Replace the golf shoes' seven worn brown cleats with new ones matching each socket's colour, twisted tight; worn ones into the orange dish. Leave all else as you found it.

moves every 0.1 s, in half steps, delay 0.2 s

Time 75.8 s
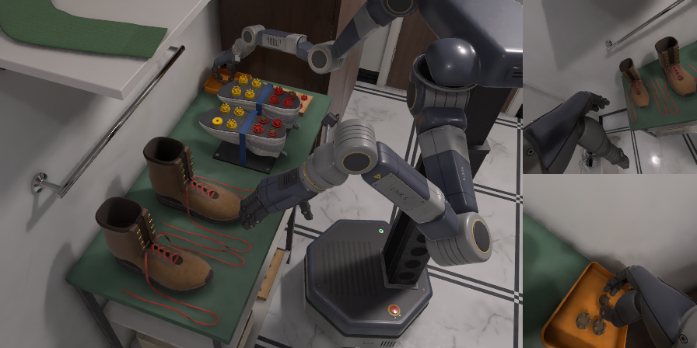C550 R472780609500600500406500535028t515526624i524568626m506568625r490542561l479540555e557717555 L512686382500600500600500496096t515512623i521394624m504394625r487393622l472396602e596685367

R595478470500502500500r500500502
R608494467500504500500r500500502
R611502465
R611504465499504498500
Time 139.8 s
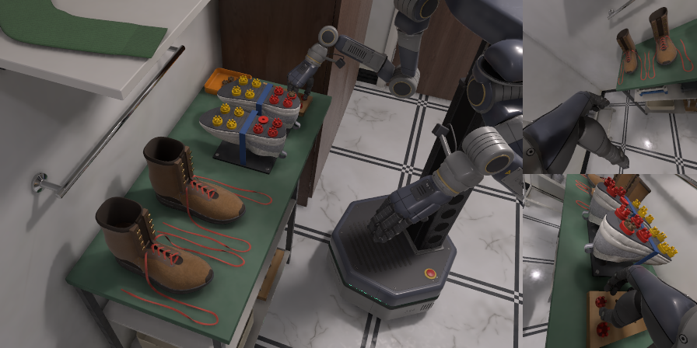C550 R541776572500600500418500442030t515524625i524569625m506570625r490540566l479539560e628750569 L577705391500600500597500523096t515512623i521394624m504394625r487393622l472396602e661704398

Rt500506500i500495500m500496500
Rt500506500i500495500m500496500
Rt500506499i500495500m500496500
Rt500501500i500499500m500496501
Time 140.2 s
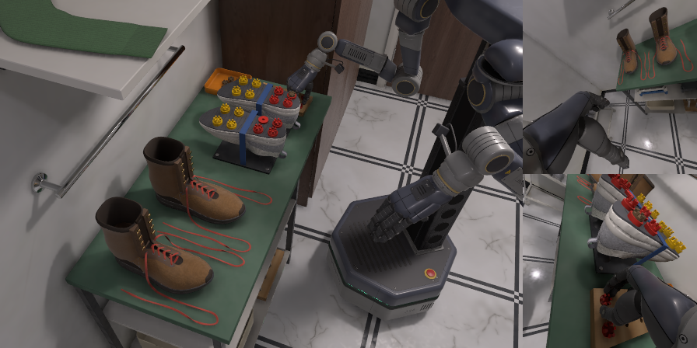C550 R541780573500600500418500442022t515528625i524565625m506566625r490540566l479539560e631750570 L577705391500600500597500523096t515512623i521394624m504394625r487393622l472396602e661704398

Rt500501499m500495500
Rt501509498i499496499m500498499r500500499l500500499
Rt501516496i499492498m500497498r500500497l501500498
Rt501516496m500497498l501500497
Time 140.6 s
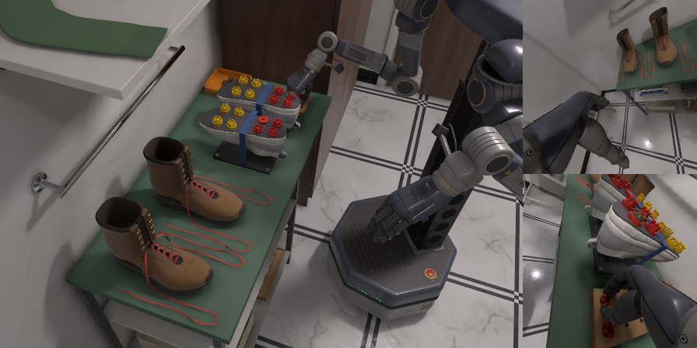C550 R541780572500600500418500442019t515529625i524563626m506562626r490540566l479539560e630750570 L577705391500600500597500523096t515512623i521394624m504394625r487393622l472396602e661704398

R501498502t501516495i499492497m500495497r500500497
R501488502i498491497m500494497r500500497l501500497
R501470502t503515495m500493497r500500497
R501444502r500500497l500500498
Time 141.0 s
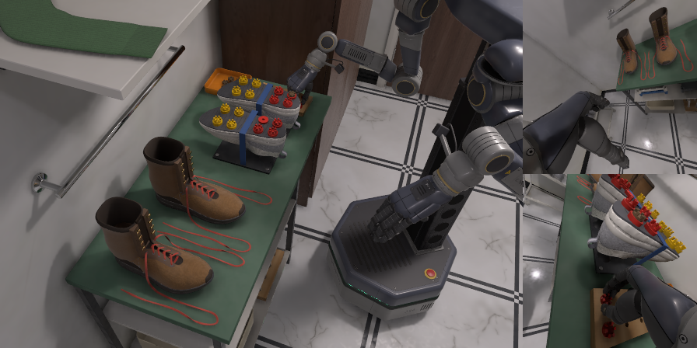C550 R541780572500600500418500442016t514531625i524563626m506563625r490540564l479539557e630750570 L577705391500600500597500523096t515512623i521394624m504394625r487393622l472396602e661704398

R501420502r500500497l500500498
R501400502t504516495i499490497l500500498
R501394502t504517495m499492497r500501497l500501498
R500420500i498490497e409490457
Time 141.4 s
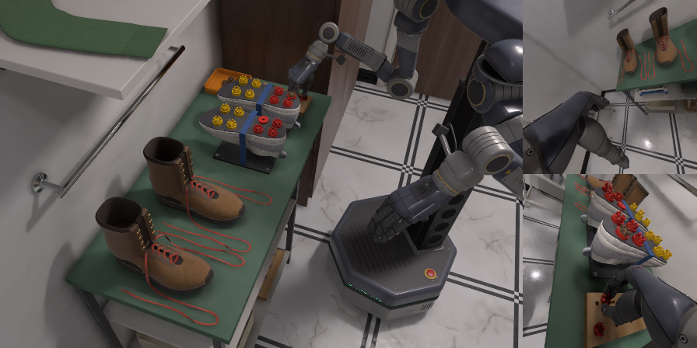C550 R541768572500600500418500442016t514532624i524563626m507563625r490540560l479539554e624751566 L577705391500600500597500523096t515512623i521394624m504394625r487393622l472396602e661704398

R499454498499498498500l500501499e440488471
R498472497499496498500e460490483
R498474497r499501499l500501499e465492487
R498474497500498500500e468492492
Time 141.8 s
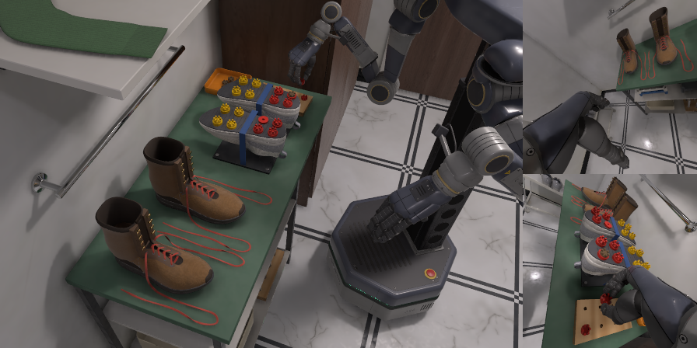C550 R541752572500600500418500442015t515532624i524563626m506562625r490541557l479540552e607749558 L577705391500600500597500523096t515512623i521394624m504394625r487393622l472396602e661704398

R496472498500498500500e478498517
R495472496500496500500r500502499l500501499e491504544
R498474497e499506560
R489472481500492500500e492502560
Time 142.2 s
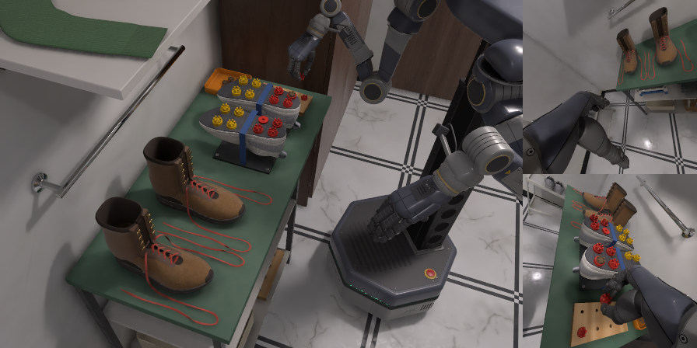C550 R540745571500600500420500441016t515532624i524563626m506562625r490541556l478541551e601748558 L577705391500600500597500523096t515512623i521394624m504394625r487393622l472396602e661704398

R475468454500480500500e471492553
R460468433500472500500e452484539
R449480419500466500500e445480518
R442492406498460501500
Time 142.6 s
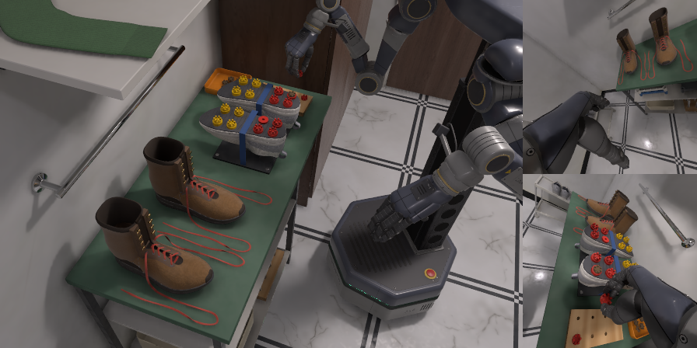C550 R537739566500600500425500434016t515532624i524563626m506562625r490543556l478542550e597748570 L577705391500600500597500523096t515512623i521394624m504394625r487393622l472396602e661704398

R441498400498458501500
R439500401498458501500
R439500401498460501500
R440498403498460501500
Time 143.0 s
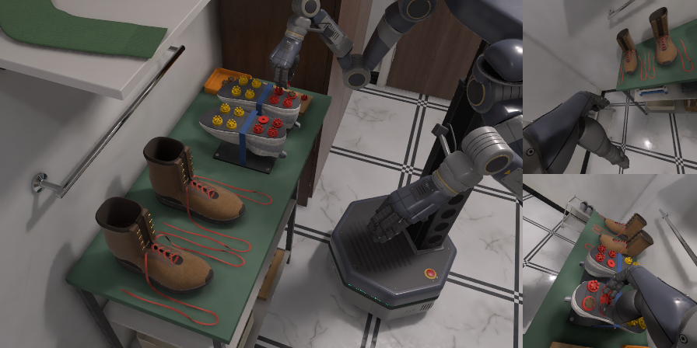C550 R524737546501600501446501416016t515532624i524563626m506562625r490543556l478542550e584742571 L577705391500600500597500523096t515512623i521394624m504394625r487393622l472396602e661704398

R446500411498462501500
R456506426497468502500
R475520454498480504500
R489530481
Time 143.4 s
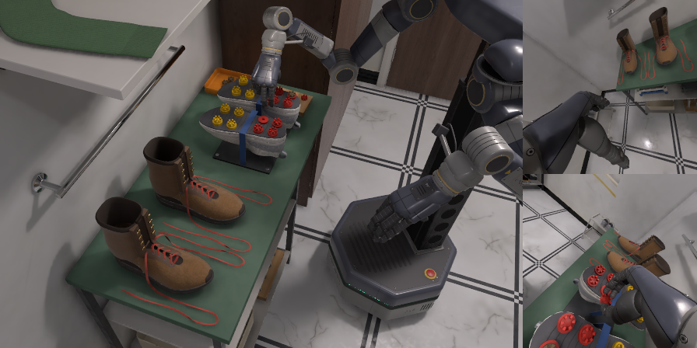C550 R513737527502600501470501405016t515532624i524563626m506562625r490543556l478542550e571733566 L577705391500600500597500523096t515512623i521394624m504394625r487393622l472396602e661704398

R498522497498498501500
R501508502
hold
hold
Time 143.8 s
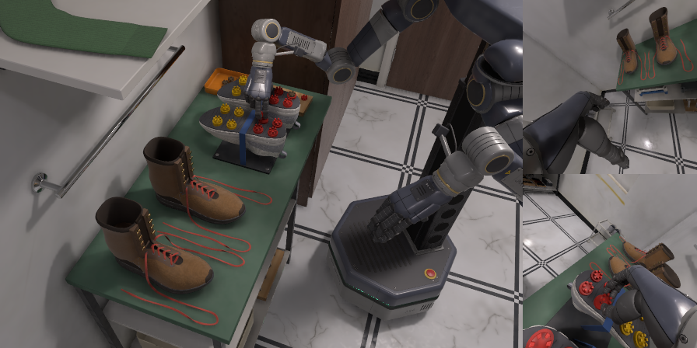C550 R508742518501600500482501402016t515532624i524563626m506562625r490543556l478542550e569732564 L577705391500600500597500523096t515512623i521394624m504394625r487393622l472396602e661704398

R501506502
R503512501
R504512502500502500500
R502510503500504500500
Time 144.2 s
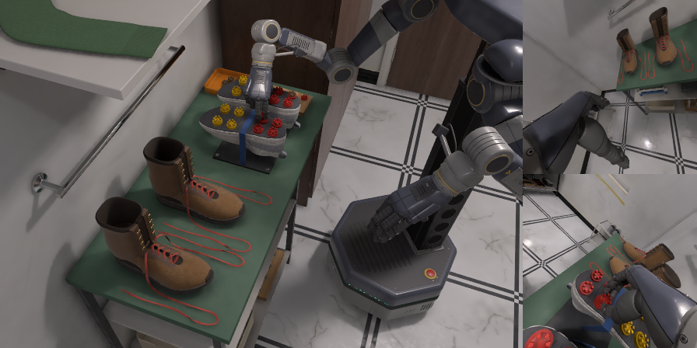C550 R507742518501600500482500402016t515532624i524563626m506562625r490543556l478542550e569732564 L577705391500600500597500523096t515512623i521394624m504394625r487393622l472396602e661704398

R499506503498508501500
R501506502498510501500
hold
hold
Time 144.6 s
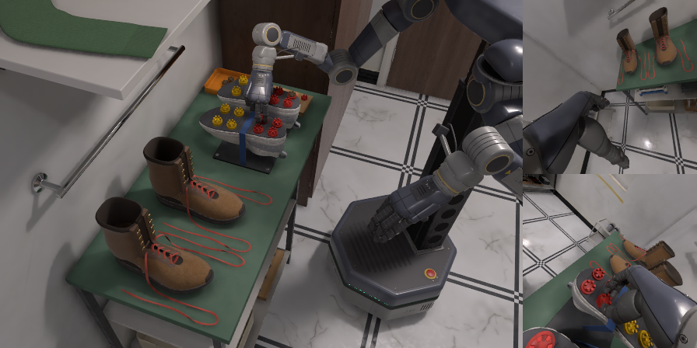C550 R507745518500600500478500402016t515531624i524562626m506562625r490543556l478542550e571734564 L577705391500600500597500523096t515512623i521394624m504394625r487393622l472396602e661704398

R503502501502528499500t503521493i498488496m500493497l500500501
R503502501502558499500t504530488i497484494m500489495
R503502501500578500500t505531487i497483494
R501502502500590500500m500488495
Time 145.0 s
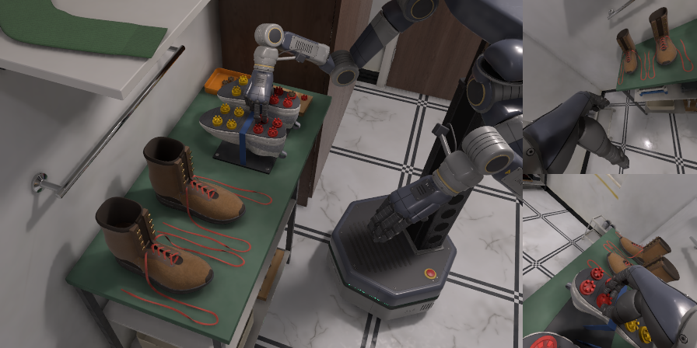C550 R507745518501600500468500405015t515531624i524562625m506561624r490543556l478542551e573735564 L577705391500600500597500523096t515512623i521394624m504394625r487393622l472396602e661704398

R501502502500596500500t506531487l501500500
R501502502501598502500
R501502502501598502500
R501502502500598500500
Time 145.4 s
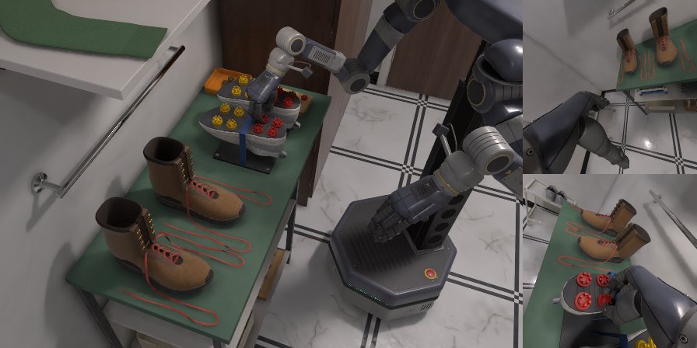C550 R508745518501600500418500443015t513532624i524561625m506562624r490543556l478542551e582741561 L577705391500600500597500523096t515512623i521394624m504394625r487393622l472396602e661704398

R501502502500598500500
R501500502502598499500
R499500503502598499500
R499500503500596500500
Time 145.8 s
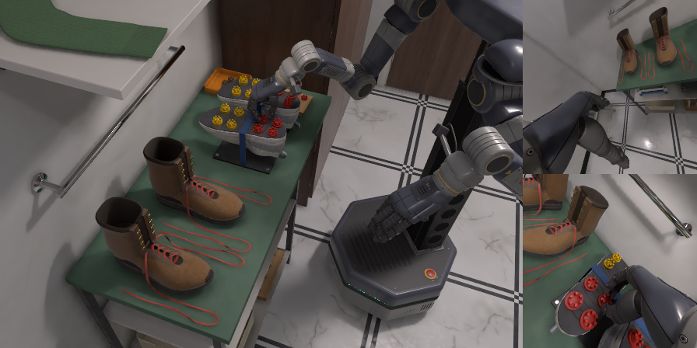C550 R508745518500600499401500511015t513532624i524561625m506562624r490543556l478542551e584741554 L577705391500600500597500523096t515512623i521394624m504394625r487393622l472396602e661704398

R502500503500584500500t508531487m499487494
R502500503500572500500
R502498506500566500500e487462444
R502498506500566500500t512531487e506456419
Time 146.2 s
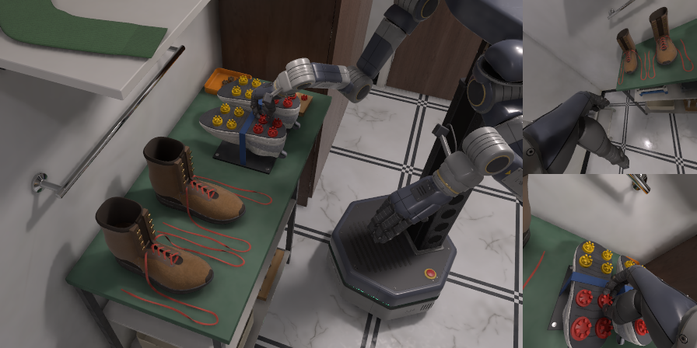C550 R507746518500600499430500572014t511532624i524560625m506562625r490543556l478542551e578734543 L577705391500600500597500523096t515512623i521394624m504394625r487393622l472396602e661704398

R502498506500568500500e512444406
R505498504500562500500t516532486e505436417
R507498503502538499500
Rt521530487m500485493
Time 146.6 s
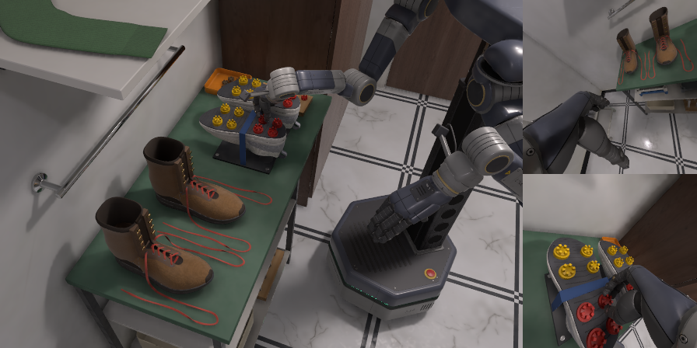C550 R507746518499600499473500596012t506533623i524558625m505562625r490543556l478542551e578724527 L577705391500600500597500523096t515512623i521394624m504394625r487393622l472396602e661704398

hold
Rt523530487i496487494m500484492
Rt517522493i497490496m499488495
R506498506t505506499i499497499m499496499
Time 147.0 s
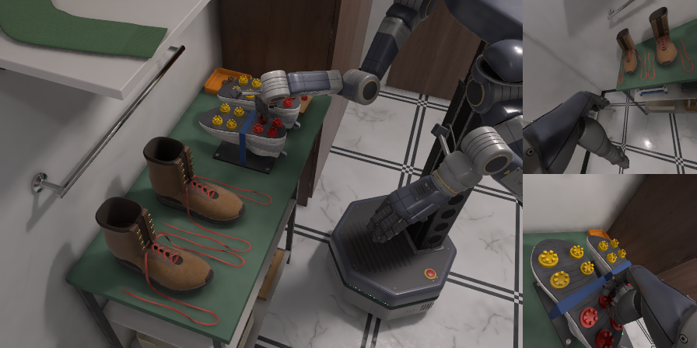C550 R507746518499600500489499599011t505534623i525557625m506563625r490543556l478542551e578719522 L577705391500600500597500523096t515512623i521394624m504394625r487393622l472396602e661704398

Rt500499500i500501500m500501500
Rt500498500i499503500m500502500
Rt501497500i499504500m500503500
Rt501495500i499504500m500505500
Rt505494501i499506500r500499502l500500503
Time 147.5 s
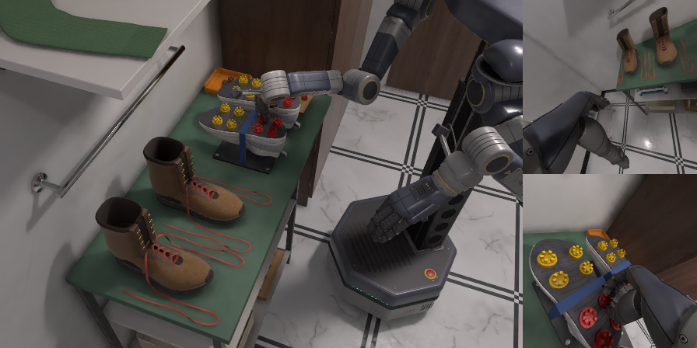C550 R507746518500600501489499599015t504532623i526560625m506564625r490543556l478542551e578719522 L577705391500600500597500523096t515512623i521394624m504394625r487393622l472396602e661704398

Rt507496501i499506500m501500500r500498506l501498505
Rt508498501i499503500r500498504l501497505
Rm500499500r500498506l501498504
R502494503t503498500i500501500m500502500r500499505l500500503e503494491
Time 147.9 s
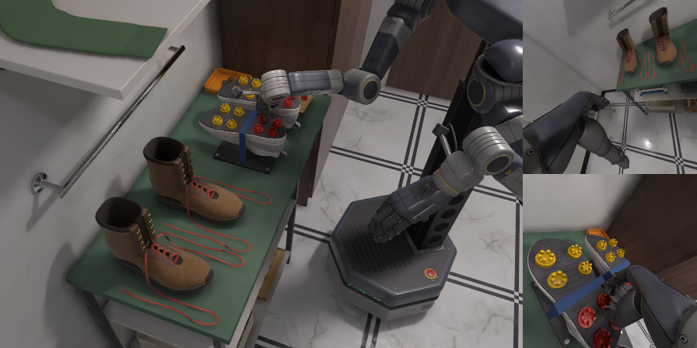C550 R508746518500600500489500599026t509527624i524567625m506568625r490542558l478541554e578719522 L577705391500600500597500523096t515512623i521394624m504394625r487393622l472396602e661704398

R503474505t502498500l500500502e506482477
R509458511498504501500l500500502e513474465
R529464536498516501500r500500501e528480462
R551480562500528500500e541490463
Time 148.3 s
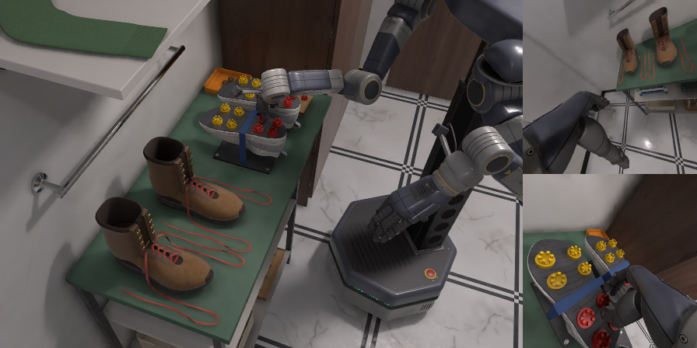C550 R508744518500600500489500599029t514525624i524568625m506569625r490540565l478540558e579718520 L577705391500600500597500523096t515512623i521394624m504394625r487393622l472396602e661704398

R563492576502534499500e543498471
R565498579502534499500e536500478
R562500579502534499500e529500483
R559500574502534499500e523498487
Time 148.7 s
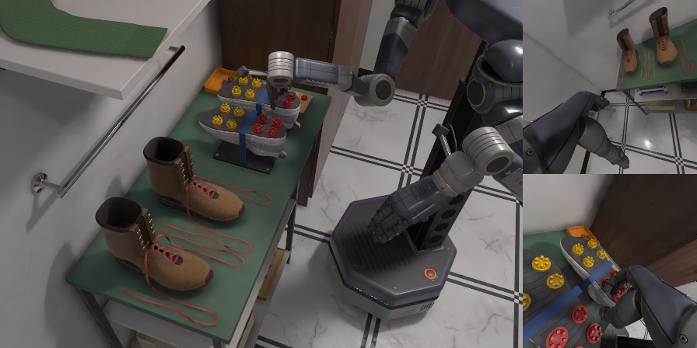C550 R516738529500600499507501600030t515524624i524569625m506569625r490540566l478539559e587716512 L577705391500600500597500523096t515512623i521394624m504394625r487393622l472396602e661704398

R549500563502528499500e514498493
R537500548500522500500e510494493
R519500526e504496495
hold
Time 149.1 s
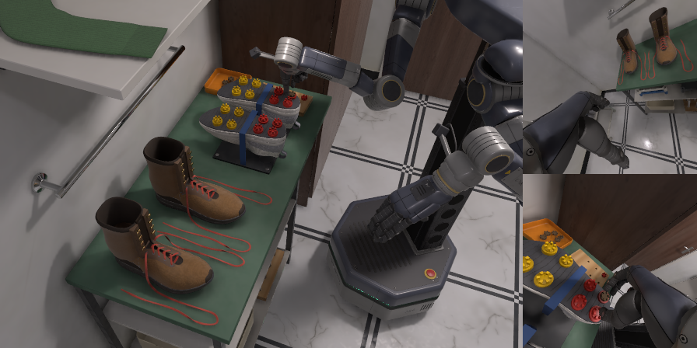C550 R528738545500600500530500595030t515524624i524569625m506569625r490540566l478539559e593715510 L577705391500600500597500523096t515512623i521394624m504394625r487393622l472396602e661704398

hold
R501498502
R502502503
R502516503e506494494
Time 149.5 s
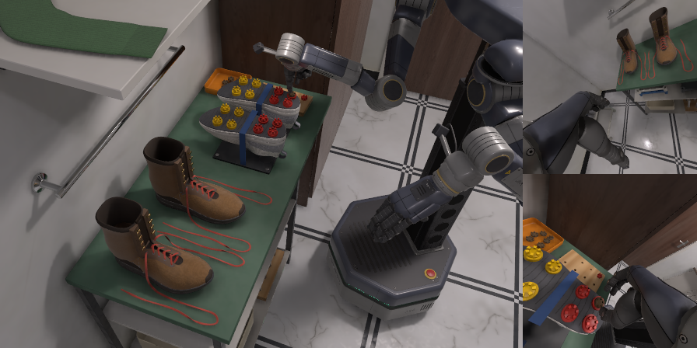C550 R531738547500600500535500594030t515524624i524569625m506569625r490540566l478539559e593715509 L577705391500600500597500523096t515512623i521394624m504394625r487393622l472396602e661704398

R502530503e512490489
R501530502e511492491
R501526502t500505500i500496500m500495500e507496493
R501514502
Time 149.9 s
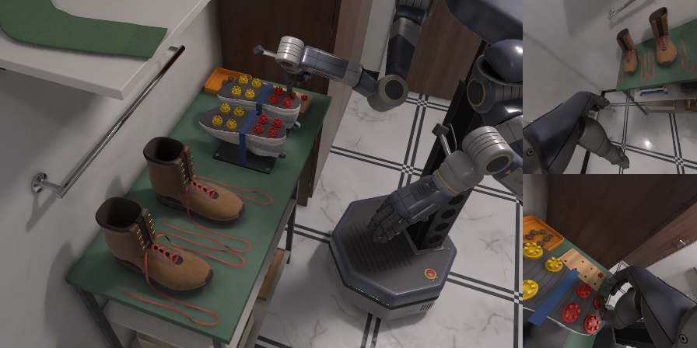C550 R531742548500600500535500594030t515524624i524569625m506569625r490540566l478539559e595714508 L577705391500600500597500523096t515512623i521394624m504394625r487393622l472396602e661704398

Ri500496500m500495500
Rt500504500i500496500m500495500
Rt500504500i500496500m500495500
Rt500499500i500496500m499500500
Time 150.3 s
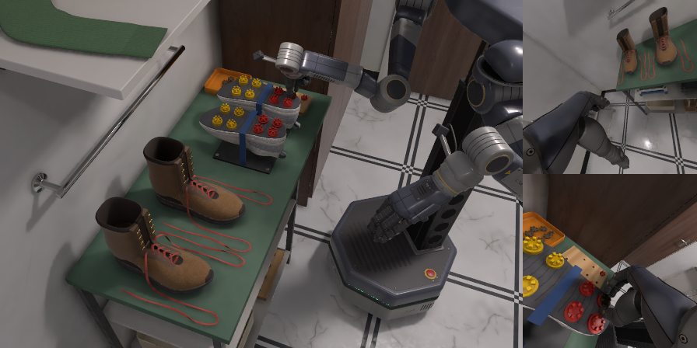C550 R531745547500600500535500594021t515528624i524565625m506565625r490540566l478539559e596714507 L577705391500600500597500523096t515512623i521394624m504394625r487393622l472396602e661704398

Rt500502499i499500500m500499499
Rt501513496i499495498m500494497r500500499l501500499
Rt502523493i498491497m500489496r500500497l501500497
Rt502520494
R502500503500496500500r500500497
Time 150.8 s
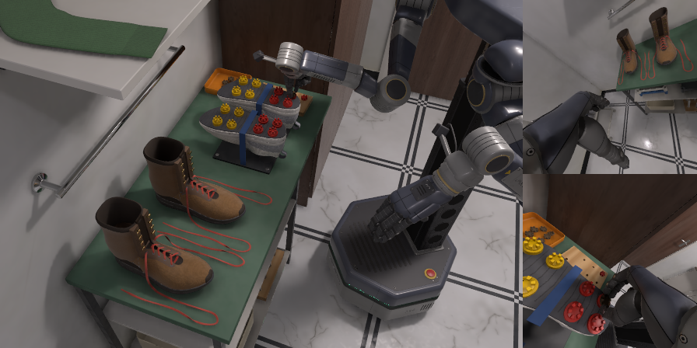C550 R531745548500600500535500594018t515530624i524563625m506563625r490540566l479539559e596714507 L577705391500600500597500523096t515512623i521394624m504394625r487393622l472396602e661704398

R502500503500480500500r500500497l501500498e521492488
R502500503500460500500l501500498e539496486
R502500503500446500500t502521492i498490496m499489495r500500497l500500498
R502502503500438500500r500500497l500500498
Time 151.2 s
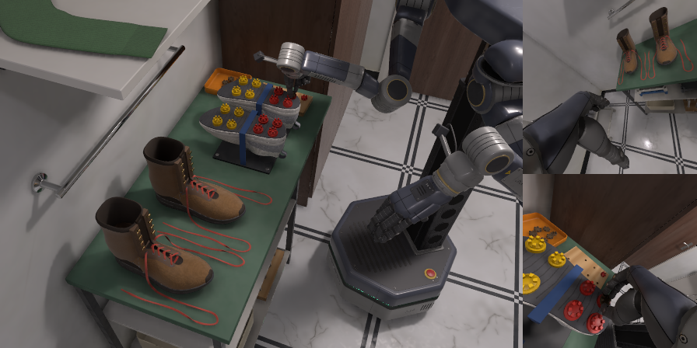C550 R531745547500600500532500595016t515531624i524562625m506562625r490540562l479539556e598713506 L577705391500600500597500523096t515512623i521394624m504394625r487393622l472396602e661704398

R499502503501428502500t498522492i498489496l500500498e558536512
R499502503501420502500t496524491i499487496m500490496r500501498l500501498
R499502503500416500500t495524490i499486495m501490495e553550532
R499502503500424500500t494524490r500501499l500501499
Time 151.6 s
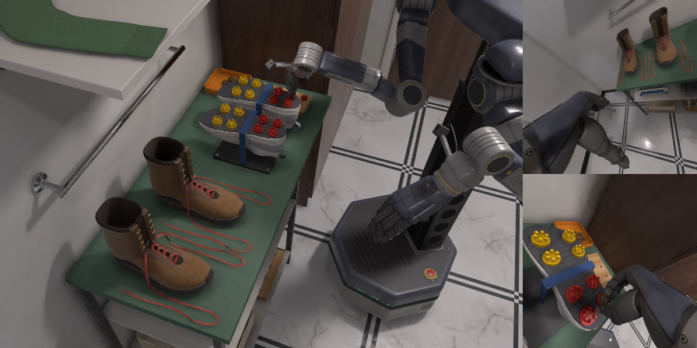C550 R531745548500600500483500599013t521533624i523562625m505559624r490540559l479539553e609718507 L577705391500600500597500523096t515512623i521394624m504394625r487393622l472396602e661704398

R499502503500454500500t494521492i498489496m500491496r499501499l500501499
R499504503500484500500t495515495i498493498m500492497
Rt502509497i499497499m499493497r499502500
Rt503511497r500501501l500500501
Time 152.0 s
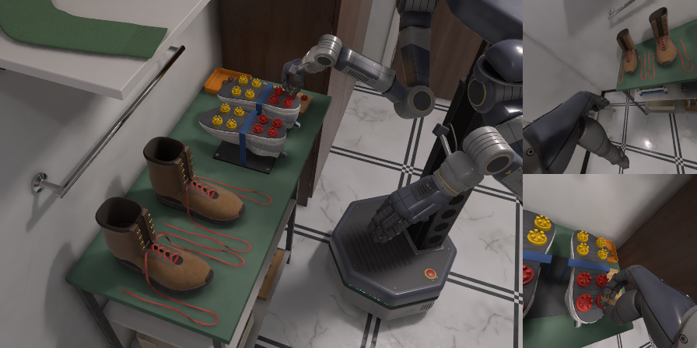C550 R531744548499600500437500578007t514537622i524558623m506561625r490541557l478541552e617726512 L577705391500600500597500523096t515512623i521394624m504394625r487393622l472396602e661704398

hold
Rt503505498i499501500m500497498r500500502l501499502
Rt502495501i500506502m500503500r500499505l501498503
Rt501490502i500509502m501506501r500497505l501498506
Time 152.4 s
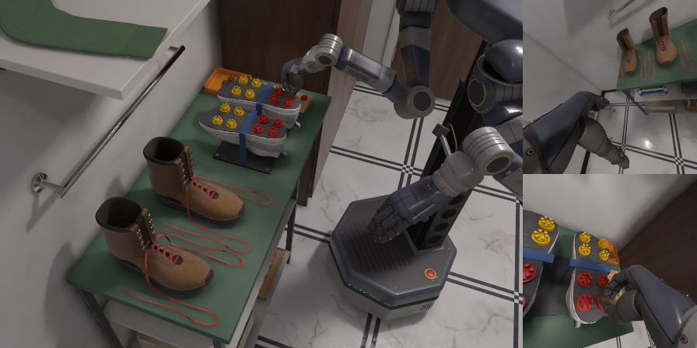C550 R531744547499600500436499577007t513537622i523557624m506560625r490542558l478541552e617726512 L577705391500600500597500523096t515512623i521394624m504394625r487393622l472396602e661704398

Rt501488502i501510502m501507501r500499506l500500504
Rt501487503l500500503
Rt501486503i500502500m500502500r500500502l500500502
Rt501485503r500500501
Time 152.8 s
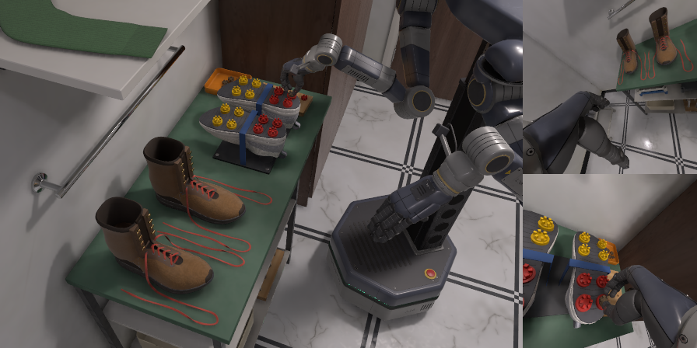C550 R531744548499600500436499577015t514535622i523566625m506566625r490540563l479539557e617726512 L577705391500600500597500523096t515512623i521394624m504394625r487393622l472396602e661704398

R503508498499510498500t501484503
R505510497499542498500t501483503
R503510498499572498500t501484502
R501500502500586500500t500502500
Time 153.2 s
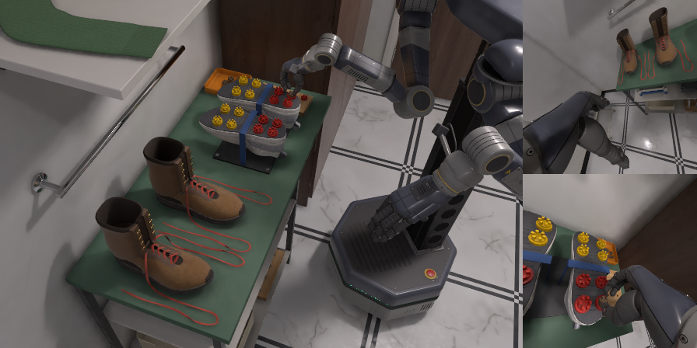C550 R530744548499600500438499579022t515531623i524568625m506568625r490540566l478539559e617726512 L577705391500600500597500523096t515512623i521394624m504394625r487393622l472396602e661704398

R501498502500590500500t499508499
R501498504500588500500t499509499e431446479
R501498504500580500500t500508499i500495500m500495500e435430474
R501500502500554500500t501506500e455440479
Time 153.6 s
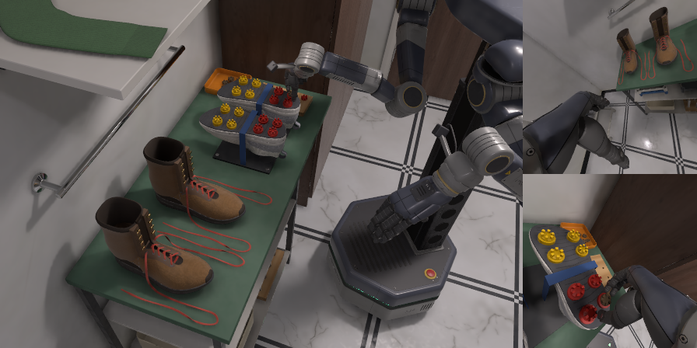C550 R531745547500600500493500600031t515521625i524568625m506568625r490540566l478539559e607719507 L577705391500600500597500523096t515512623i521394624m504394625r487393622l472396602e661704398

Rt500505500i500495500m500494500e483462485
R502500503500488500500t500504500i500494500m500494500e513484487
R502498503498462501500t500499500i500497500m500499500
R504500502498446501500t501511497i499495498m500495497r500500499l500500499
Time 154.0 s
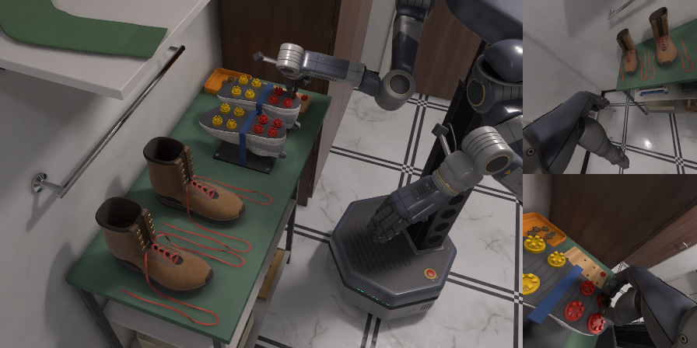C550 R531746548500600500533500594019t515529625i524563626m506563626r490540566l478539559e597707503 L577705391500600500597500523096t515512623i521394624m504394625r487393622l472396602e661704398

R501500502500436500500t502523492i498491496m499490495r500500497l501500497
R501500502500428500500t502530488i498487495m499487494
R501500502501420502500t501524491i498489496m499490495r500500497l501501497
R502500503501418502500t501520493i499490497m500491496r500500497l501501498
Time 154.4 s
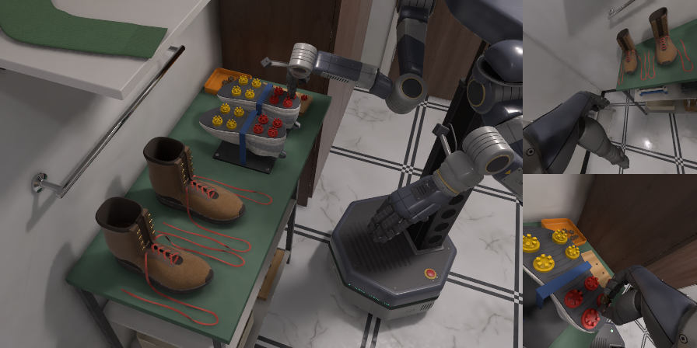C550 R531745548500600500497500600016t516530624i524562625m506561625r490540565l478539558e607711502 L577705391500600500597500523096t515512623i521394624m504394625r487393622l472396602e661704398

R502498503500424500500t501522492i498488496m500490496l501501498
R501498504500454500500t502525490i498487495m500488495r500500497l500500498
Rt502527489l500500498
R501500502t501523491i498489496m499490495r500501497l500500498
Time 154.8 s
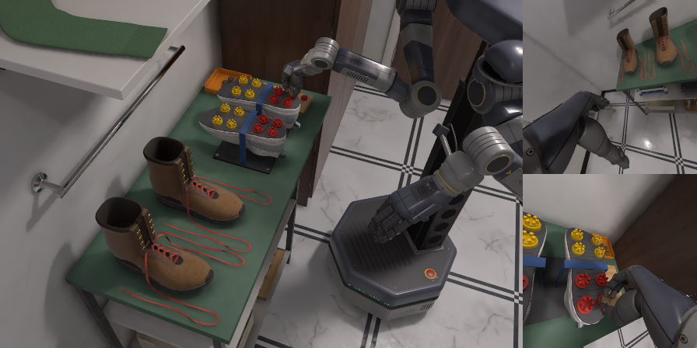C550 R531745547500600500447500585015t516531624i524562625m506561625r490540561l479540555e618718506 L577705391500600500597500523096t515512623i521394624m504394625r487393622l472396602e661704398

Rt502526490i498488496m499489495l500501498
R501500502500492500500t502524491i498489496r500501498
R502504503499460498500t501519494i498491497m500492497r500501498l500501499
R502508503499428498500t500510497i499495498m501496498l500501499
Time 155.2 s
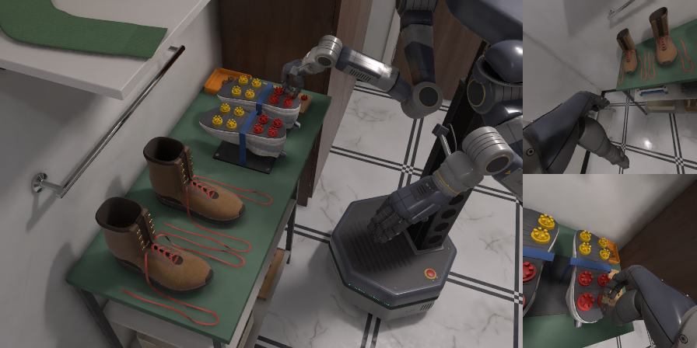C550 R531745547500600500436500577015t515531624i524561625m506561625r490541558l479540552e619719506 L577705391500600500597500523096t515512623i521394624m504394625r487393622l472396602e661704398

R502508503500414500500t500509498m501496499r499501499
R502508503500410500500i499495499r499501499
R499506503499410498500m500496499
R499504503499410498500t500509498
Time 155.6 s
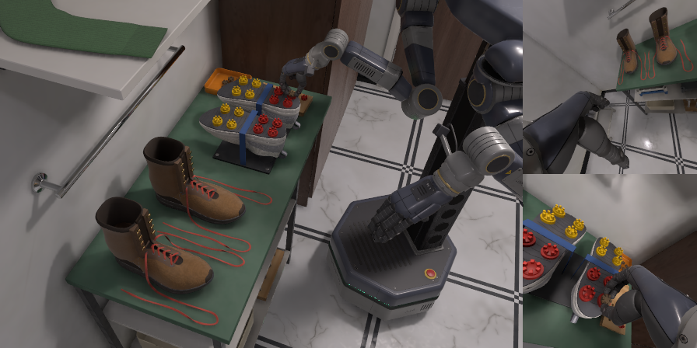C550 R531746547500600500409500542016t515531624i524562625m506562625r490542556l478542551e621724510 L577705391500600500597500523096t515512623i521394624m504394625r487393622l472396602e661704398

R501504502499410498500t499509498i499496499m500498499r500501500
R501504502499410498500t500508498
R502502503497408499500i500497499e415508538
R502502503497418499500
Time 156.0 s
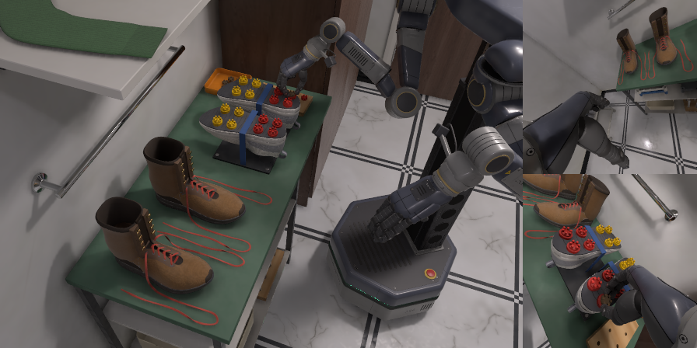C550 R531745548500600501403500477017t515530624i523562625m506562625r490543556l478542551e609731517 L577705391500600500597500523096t515512623i521394624m504394625r487393622l472396602e661704398

R502502503497450499500
Rt500507498
Rl500500501
Rr500500501
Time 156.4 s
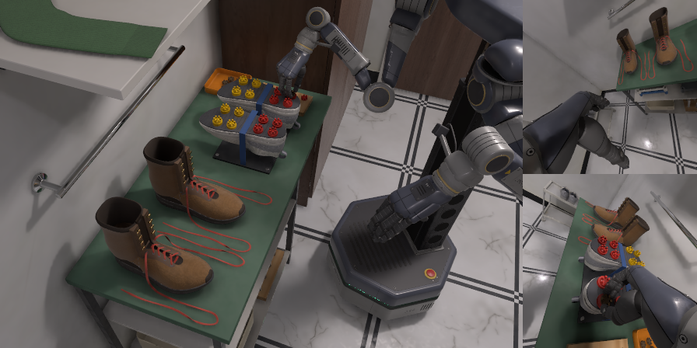C550 R531745548500600500429500429017t515530624i524562625m506562625r490543556l478542551e594732524 L577705391500600500597500523096t515512623i521394624m504394625r487393622l472396602e661704398

R501500502t500509498i499496499m500496499
R501488502t501511497i499495498m500495498
R499474503500502500500r500500499l501500499
R489458512500506500500
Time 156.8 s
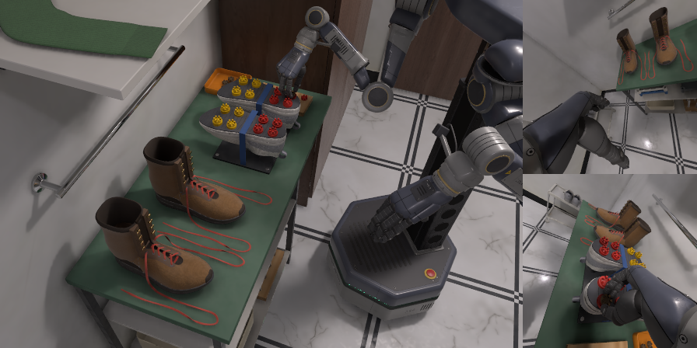C550 R531745548500600500430500429017t514530624i524562625m506562625r490543557l478542552e593732525 L577705391500600500597500523096t515512623i521394624m504394625r487393622l472396602e661704398

R473452525500514500500i499495499
R446470548500528500500e442466503
R423490565500540500500e443468509
R414500574500546500500e446470517
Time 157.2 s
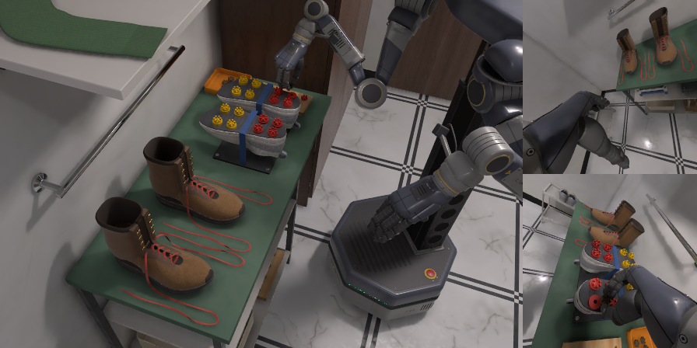C550 R528738550500600500426500432016t514531624i524562625m506562625r490543556l478542551e586728524 L577705391500600500597500523096t515512623i521394624m504394625r487393622l472396602e661704398

R413500575500548500500e451472520
R413500575501546502500e452472522
R413500575501546502500e454472525
R412500573501548502500e456470527
